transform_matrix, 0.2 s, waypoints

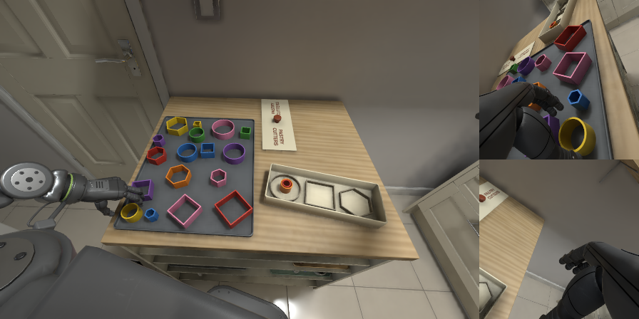R 466 -293 321, 0 0 -100, 100 0 0, 81, tips 13 -10 103, 18 89 104, 3 90 105, -11 90 102, -24 88 86. L 242 379 58, 0 0 -100, -72 69 0, 58, tips 12 -4 105, 20 -75 105, 6 -75 105, -9 -34 55, -18 -33 50. Base. Head 18 51. Camera 124 24 529, 60 20 -77, 32 -95 0
right matrix: 0.000 1.000 -0.002 0.466 1.000 0.000 0.001 -0.293 0.001 -0.002 -1.000 0.321; gripper: 0.081; thumb: 0.013 -0.010 0.103; index: 0.018 0.089 0.104; middle: 0.003 0.090 0.105; ring: -0.011 0.090 0.102; little: -0.024 0.088 0.086
left matrix: -0.691 -0.723 0.002 0.242 -0.723 0.691 0.004 0.379 -0.004 0.002 -1.000 0.058; gripper: 0.058; thumb: 0.012 -0.004 0.105; index: 0.020 -0.075 0.105; middle: 0.006 -0.075 0.105; ring: -0.009 -0.034 0.055; little: -0.018 -0.033 0.050
base: 0.000 0.000 0.000
head: 0.321 0.883

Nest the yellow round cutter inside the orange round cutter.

left matrix: -0.690 -0.724 0.001 0.243 -0.724 0.690 0.004 0.382 -0.004 0.002 -1.000 0.043; gripper: 0.060; thumb: 0.012 -0.003 0.105; middle: 0.006 -0.076 0.105; ring: -0.009 -0.034 0.054
